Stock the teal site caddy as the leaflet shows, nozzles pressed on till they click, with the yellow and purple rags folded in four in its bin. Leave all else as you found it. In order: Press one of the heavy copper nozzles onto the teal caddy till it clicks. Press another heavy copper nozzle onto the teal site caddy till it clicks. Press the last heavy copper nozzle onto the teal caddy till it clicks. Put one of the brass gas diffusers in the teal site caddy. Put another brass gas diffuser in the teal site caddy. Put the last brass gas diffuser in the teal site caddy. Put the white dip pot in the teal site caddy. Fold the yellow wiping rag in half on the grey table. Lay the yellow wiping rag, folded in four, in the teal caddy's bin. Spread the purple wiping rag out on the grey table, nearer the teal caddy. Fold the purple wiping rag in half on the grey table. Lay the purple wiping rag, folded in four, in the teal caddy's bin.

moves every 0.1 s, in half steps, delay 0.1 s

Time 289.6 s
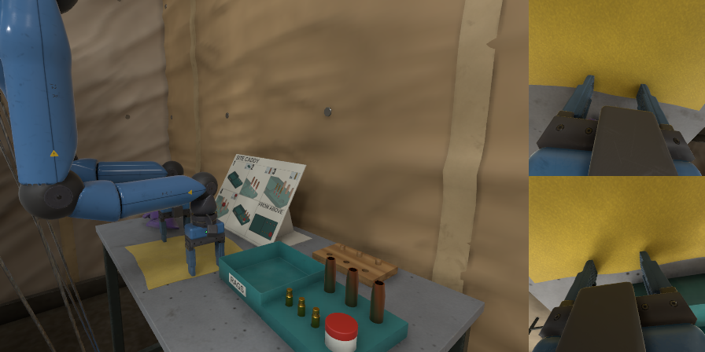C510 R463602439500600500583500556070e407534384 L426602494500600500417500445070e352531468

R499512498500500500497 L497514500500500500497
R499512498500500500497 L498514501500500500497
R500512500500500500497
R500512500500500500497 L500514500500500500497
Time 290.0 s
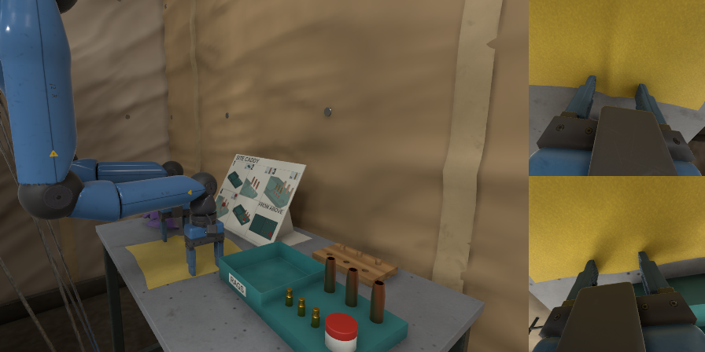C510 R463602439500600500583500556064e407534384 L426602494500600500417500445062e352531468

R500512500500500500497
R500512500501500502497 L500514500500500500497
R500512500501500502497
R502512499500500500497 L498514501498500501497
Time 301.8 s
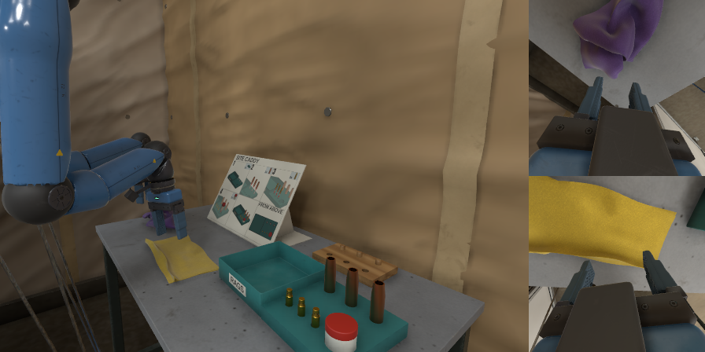C510 R437582453511599500579491439080e407534377 L385580534500600500472500404044e339533470

R497492528503532510500
R497492528503530510500 L500498500
R497494525502530509500
R496496521502524509500
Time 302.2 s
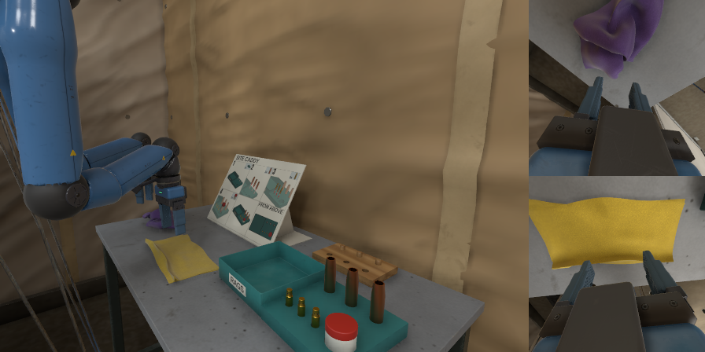C510 R436580459503600500562498422080e409534384 L385580534500600500472500404044e339533470

R498494517501518507500
R499496508
hold
hold
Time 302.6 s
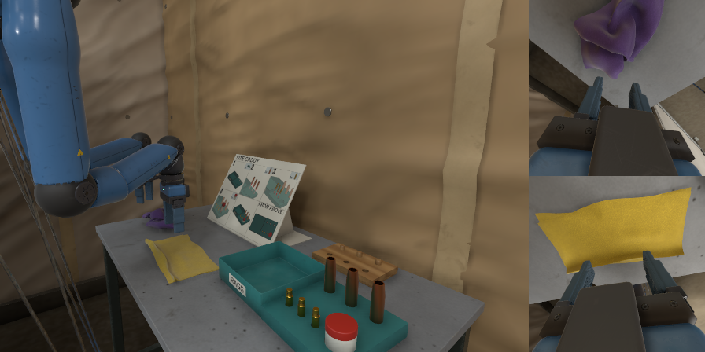C510 R436580461500600500556500417080e410534387 L385580534500600500472500404044e339533470

hold
R504526502502502499500
R509554505502504499500
R514570505500504500500
R515572506500504500500
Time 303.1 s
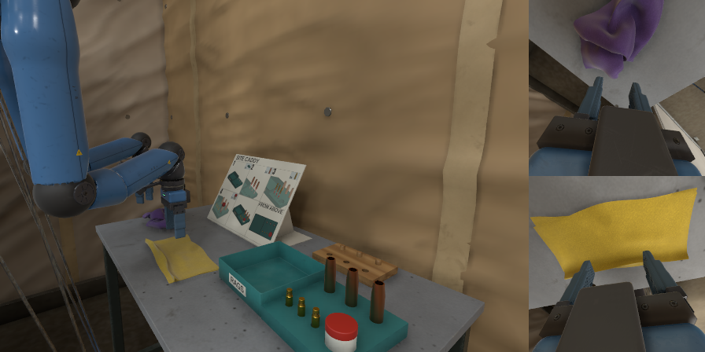C510 R438590462500600500554500416080e410534387 L385580534500600500472500404044e339533470

R509562505
R504546502
R502538499
R500532500
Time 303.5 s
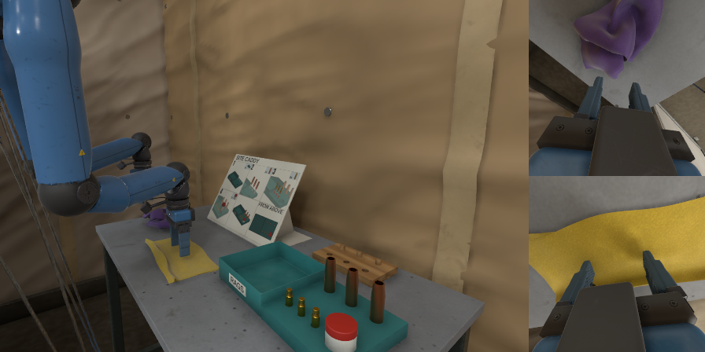C510 R439600463500600500553500415080e411534388 L385580534500600500472500404044e339533470

R500520500501502502500
hold
R499518498500500500500
hold
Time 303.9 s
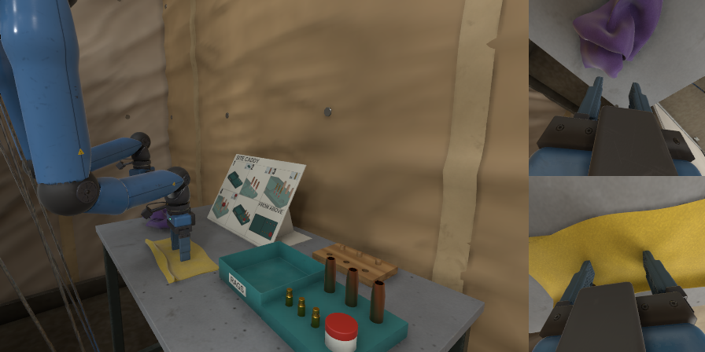C510 R439602463501600500553500415080e411534389 L385580534500600500472500404044e339533470

R499516498500500500490
R499516498500500500490
R499516498501500502490
hold
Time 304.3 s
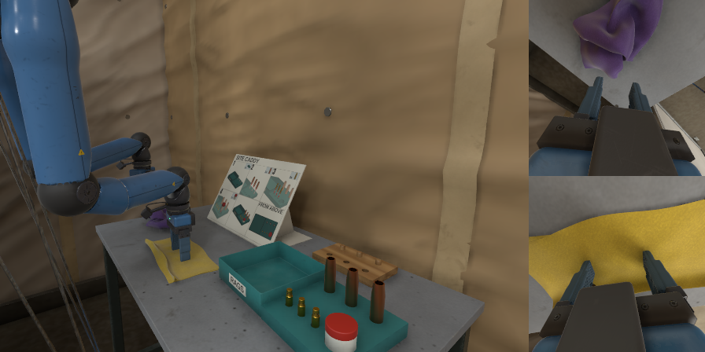C510 R439602463501600501553500415076e411534389 L385580534500600500472500404044e339533470

R499516498498500501490
R500516497500500500490
R500516497501500502490
R499516496500500500490
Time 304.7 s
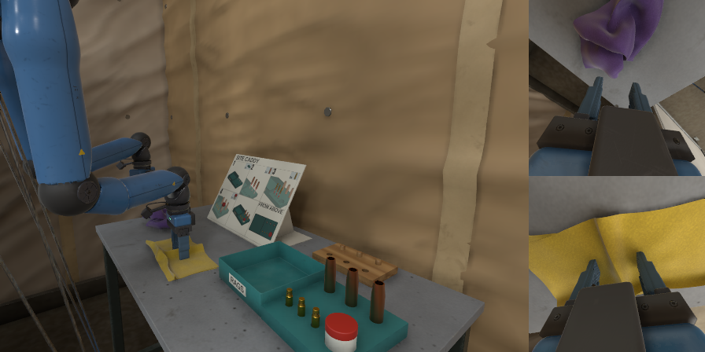C510 R439602463500600501553500415057e411534389 L385580534500600500472500404044e339533470

R499516496500500500490
R499516496498500501490
R499518496498500501490
R499516496500500500490
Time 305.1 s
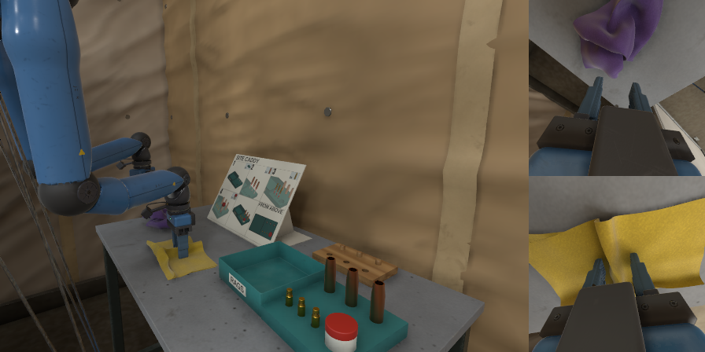C510 R439602463501600500553500415038e411534389 L385580534500600500472500404044e339533470

R499516496500500500490
R499518496498500501490
R499516496498500501490
R499516496500500500490
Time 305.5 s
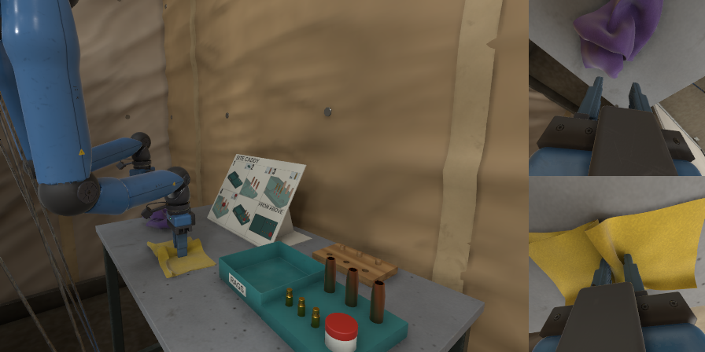C510 R439602463500600501553500415020e411534389 L385580534500600500472500404044e339533470

R499518496500500500490
R501518494498500501492
R501518494497500500494
hold
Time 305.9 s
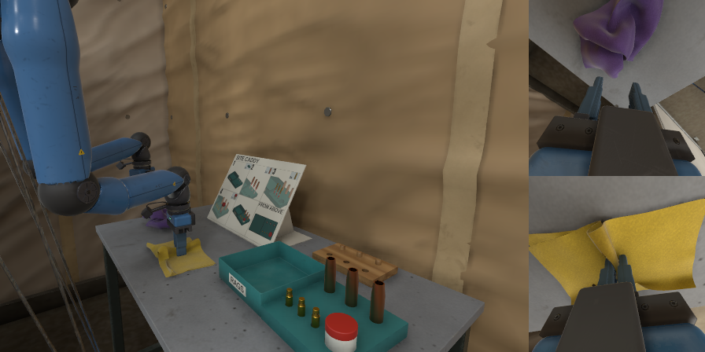C510 R439602463500600501553500415006e411534389 L385580534500600500472500404044e339533470

hold
hold
hold
R501516494500500500490
hold
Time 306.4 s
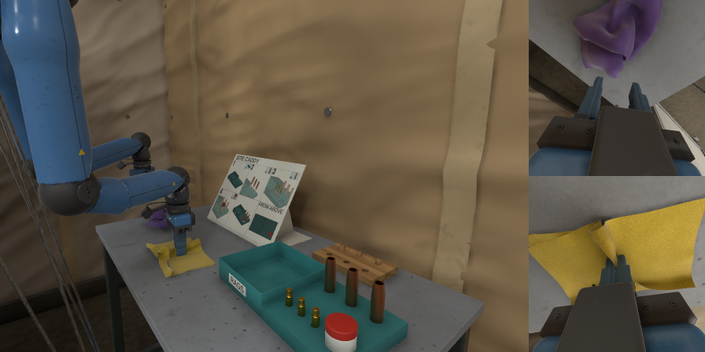C510 R439602463501600501553500415005e411534389 L385580534500600500472500404044e339533470

hold
hold
hold
R499488496
R499458496
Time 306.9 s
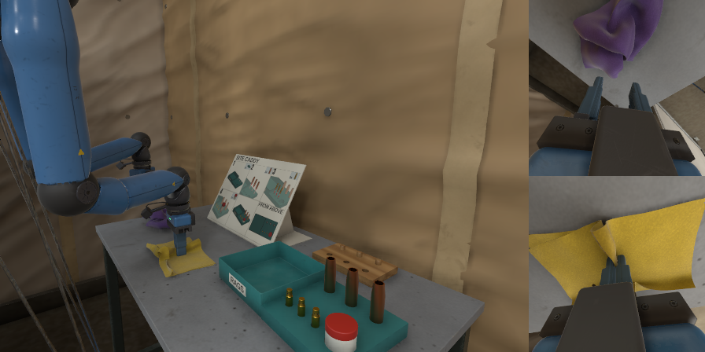C510 R439601463501600501553500415004e411534388 L385580534500600500472500404044e339533470

R500422500
R499400498
R499392498
R503394498
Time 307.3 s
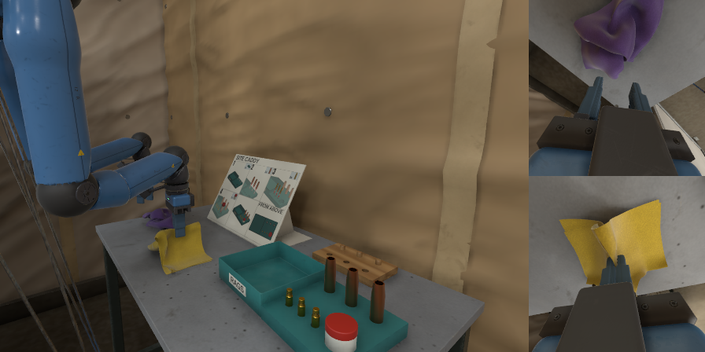C510 R439581463501600501553501415004e411534388 L385580534500600500472500404044e339533470

R513404495505496496500
R525418493511490491500
R537442486509480488500
R547466479502472486500
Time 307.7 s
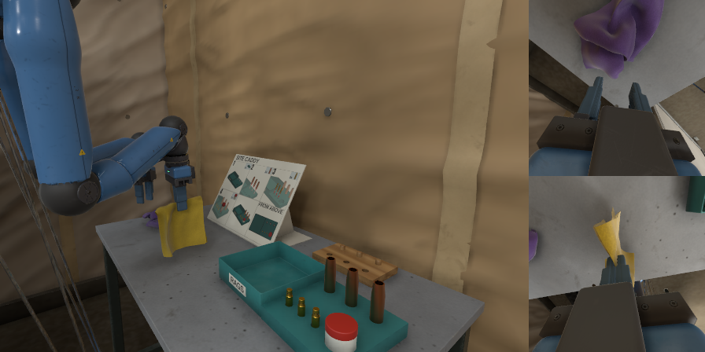C510 R444563461506600507560502420004e411534389 L385580534500600500472500404044e339533470

R553482477496468485500
R557490476492466486500
R559492474490466487500
R559494472490466490500
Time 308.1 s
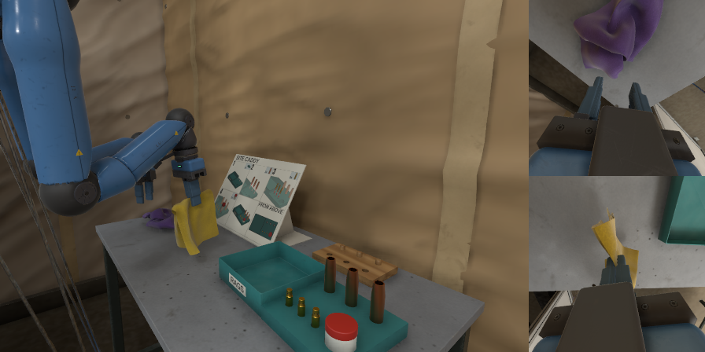C510 R458560454514599505580491440004e411534389 L385580534500600500472500404044e339533470

R559494472490466490500
R559494472490466490500
R557492473493464491500
R559492474495464491500
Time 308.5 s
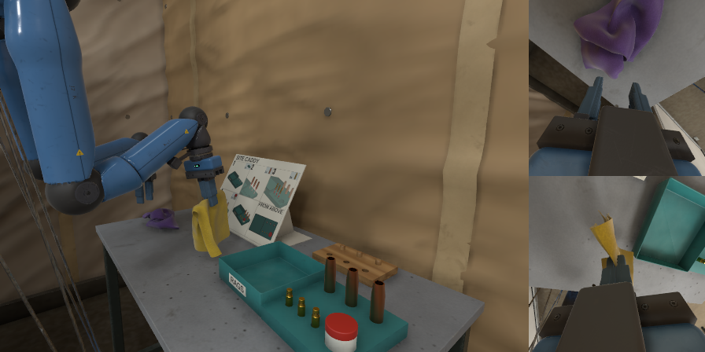C510 R469559449519598503591484461004e413534390 L385580534500600500472500404044e339533470

R559492474496466488500
R559494474496466488500
R557492476496464488500
R558492477499464488500
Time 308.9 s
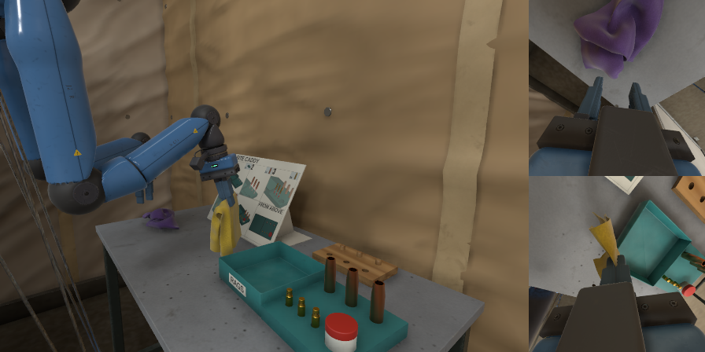C510 R482557443525597506596476487004e414534391 L385580534500600500472500404044e339533470

R560492476499464488500
R559492474497464487500
R557494476497466487500
R557494476497466490500
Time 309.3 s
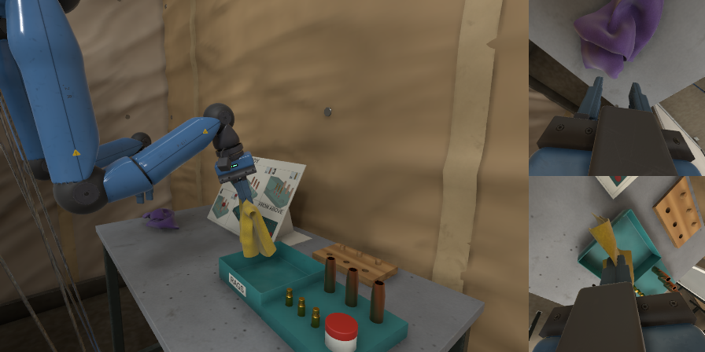C510 R496556438531594513594467513004e416534391 L385580534500600500472500404044e339533470

R558492477497464490500
R558492477497464487500
R557492476497466487500
R553492477497468490500
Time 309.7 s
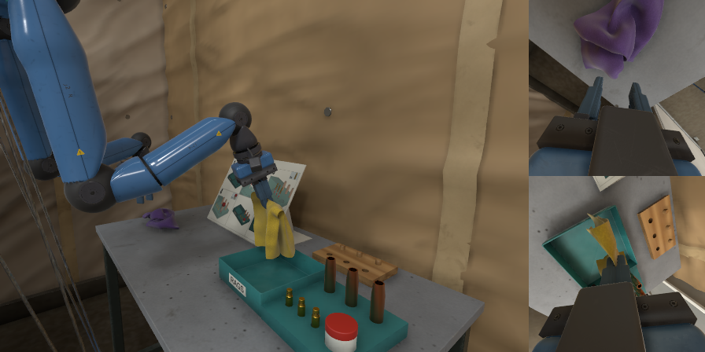C510 R510554432534592521582460541004e422533392 L385580534500600500472500404044e339533470

R542494482498474491500
R531494488499482493500
R515496493499490496500
R505498496
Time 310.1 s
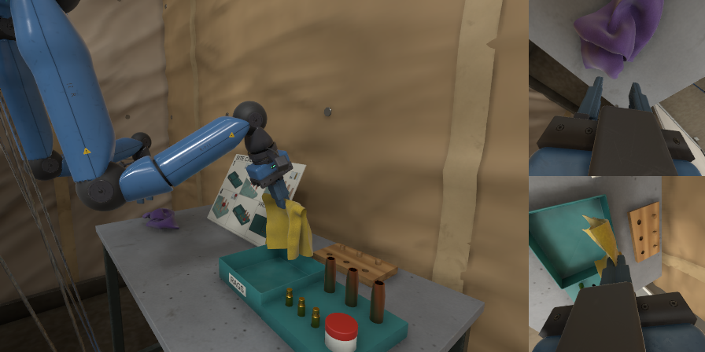C510 R516553430535590524575457550004e426533392 L385580534500600500472500404044e339533470

hold
hold
hold
hold
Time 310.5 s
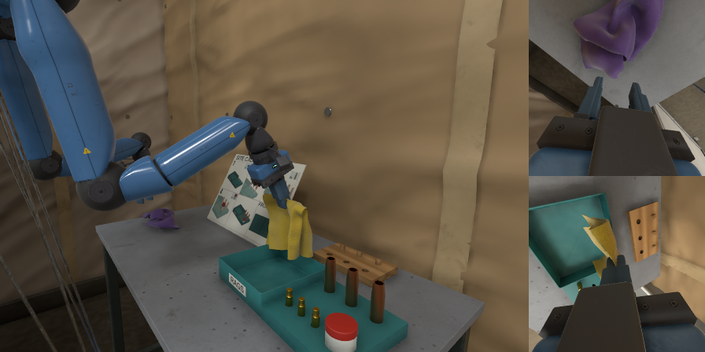C510 R516553429536590524575457550004e426533392 L385580534500600500472500404044e339533470

hold
hold
hold
hold
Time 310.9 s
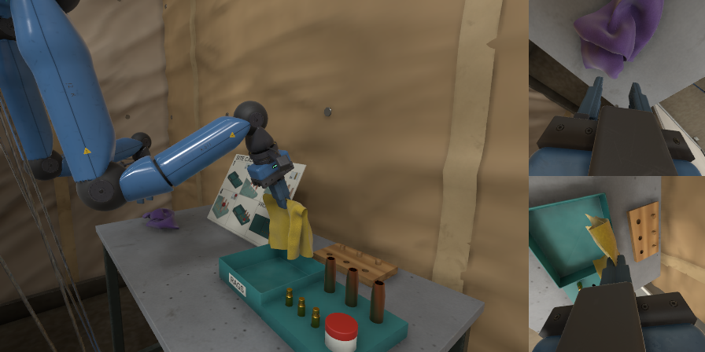C510 R516553429535590524575457550004e426533392 L385580534500600500472500404044e339533470

hold
hold
hold
hold
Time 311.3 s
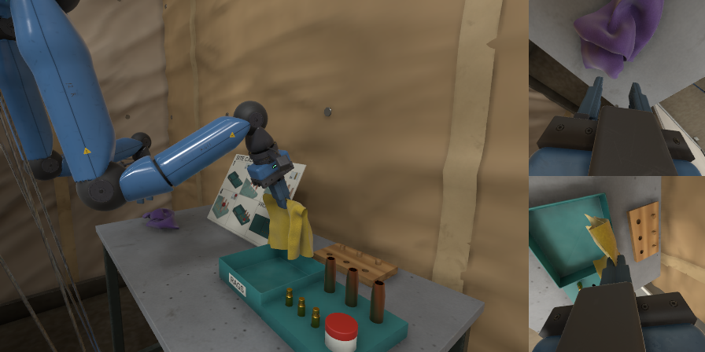C510 R516553429535590524575457550004e426533392 L385580534500600500472500404044e339533470

hold
hold
hold
hold
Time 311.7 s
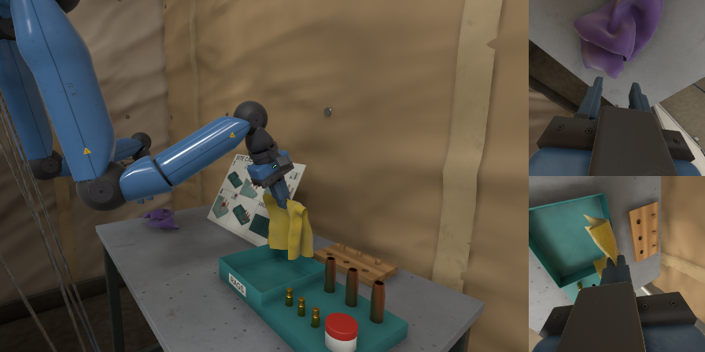C510 R516553429535590524575457550004e426533392 L385580534500600500472500404044e339533470

hold
hold
hold
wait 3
R522504516500498500500
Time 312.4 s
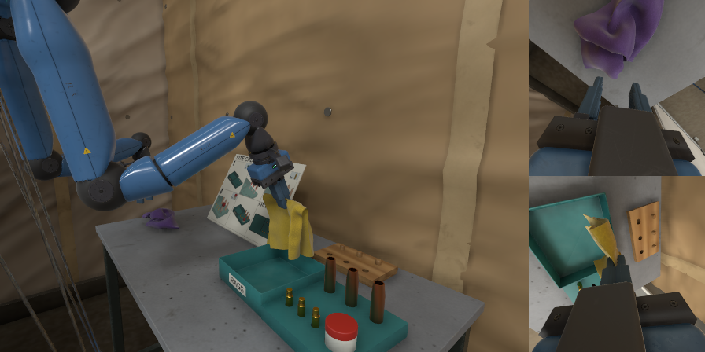C510 R516553429535590524575457550004e426533392 L385580534500600500472500404044e339533470

R546510533
R563514545
R569520550
R555540538
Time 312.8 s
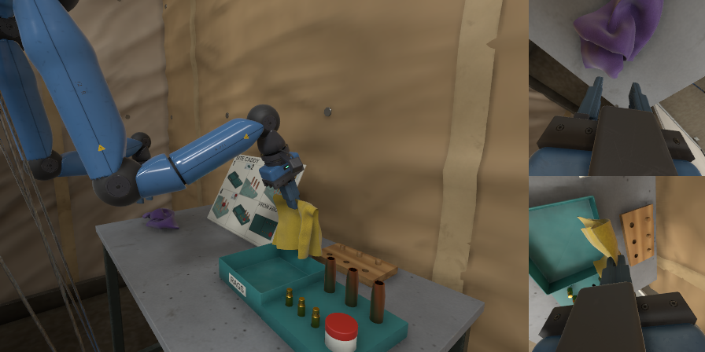C510 R526556437535591524575458551004e437529397 L385580534500600500472500404044e339533470

R530558519
R491556495
R459546474
R449538464500498500500
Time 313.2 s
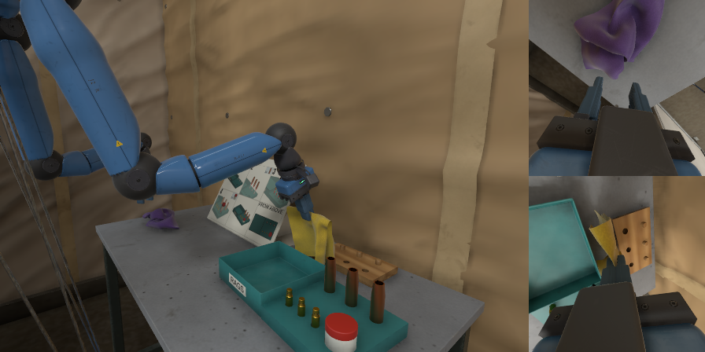C510 R530568439535591524575457551004e434530396 L386580534500600500472500404044e339533470

R450536465
R455536469
R459538471
R461540472
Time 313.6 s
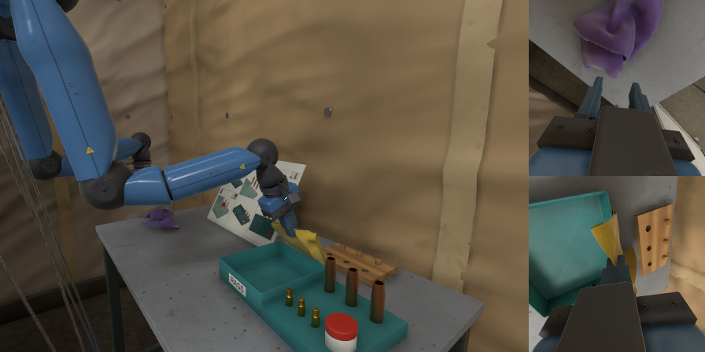C510 R519576432535591525574458552004e423533391 L385580534500600500472500404044e339533470

R461538472
R461538472
R461538472
R462538474
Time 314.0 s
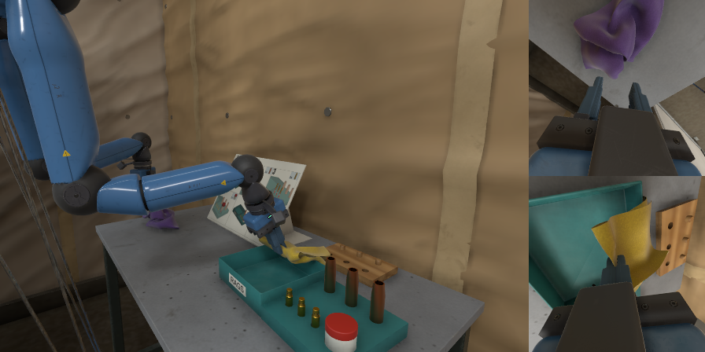C510 R511584426534591525575458552004e413534388 L385580534500600500472500404044e339533470

R465538474
R468536479
R474532483
R478532484
